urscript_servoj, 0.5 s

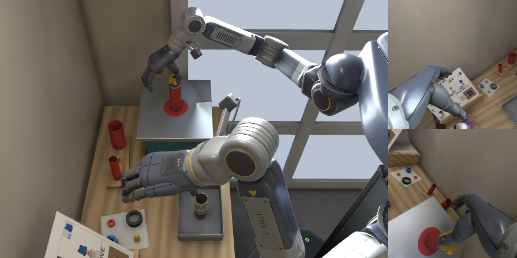R joints 63 79 -58 72 78 -81 -15, 565 -411 320, 0 0 -100, 96 30 0, 81, tips 19 -7 123, 24 89 125, 6 89 125, -10 40 66, -21 39 60. L joints 23 105 -33 70 61 -109 28, 553 136 578, 9 -13 -99, -98 17 -11, 96, tips 15 12 123, 21 -106 124, 4 -106 125, -13 -107 122, -28 -104 102. Torso joints 593. Base. Camera 522 486 1163, -5 -64 -77, -100 6 1
servoj([1.1082, 1.3868, -1.0042, 1.2629, 1.3617, -1.4144, -0.2630]) # right
rq_move(39) # right
set_thumb([0.019, -0.007, 0.123]) # right
set_index([0.024, 0.089, 0.125]) # right
set_middle([0.006, 0.089, 0.125]) # right
set_ring([-0.010, 0.040, 0.066]) # right
set_little([-0.021, 0.039, 0.060]) # right
servoj([0.4003, 1.8249, -0.5687, 1.2284, 1.0590, -1.8958, 0.4964]) # left
rq_move(0) # left
set_thumb([0.015, 0.012, 0.123]) # left
set_index([0.021, -0.106, 0.124]) # left
set_middle([0.004, -0.106, 0.125]) # left
set_ring([-0.013, -0.107, 0.122]) # left
set_little([-0.028, -0.104, 0.102]) # left
set_torso([0.593])
set_base([0.000, 0.000, 0.0000])

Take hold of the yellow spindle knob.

servoj([1.0693, 1.4131, -0.9467, 1.0415, 1.4738, -1.4805, -0.6095]) # right
rq_move(73) # right
set_thumb([0.015, 0.006, 0.123]) # right
set_index([0.024, 0.090, 0.126]) # right
set_little([-0.022, 0.040, 0.059]) # right
servoj([0.4003, 1.8276, -0.5667, 1.2361, 1.0605, -1.9011, 0.5031]) # left
set_base([0.001, 0.000, 0.0016])
